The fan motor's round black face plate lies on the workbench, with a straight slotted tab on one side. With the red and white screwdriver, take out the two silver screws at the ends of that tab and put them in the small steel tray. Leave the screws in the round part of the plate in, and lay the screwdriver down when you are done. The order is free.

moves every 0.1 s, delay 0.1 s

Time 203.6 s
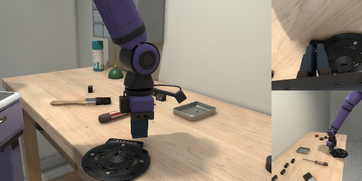C516 R499573399500600500517500401007e446437375

hold
R499499500
hold
R501498503500500499500
R511495514501498497500
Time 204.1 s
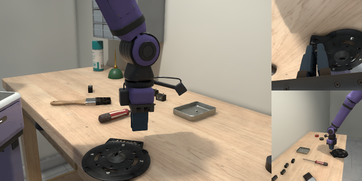C516 R500573399500600500517500401007e445436375

R522493528502496494500
R529496536502496493500
R531499538502495492500
R531500538502495492500
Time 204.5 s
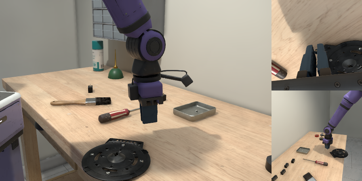C516 R510571411508600503522501402007e448439382

R531500539502495492500
R531500539502495492500
R531500539503495491500
R531500539503495491500
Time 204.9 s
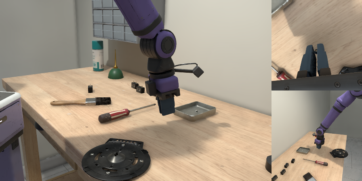C516 R523572427519598507529501404007e453446391

R531500538502495492500
R531501538502495492500
R530504538503495492500
R524516530502496493500
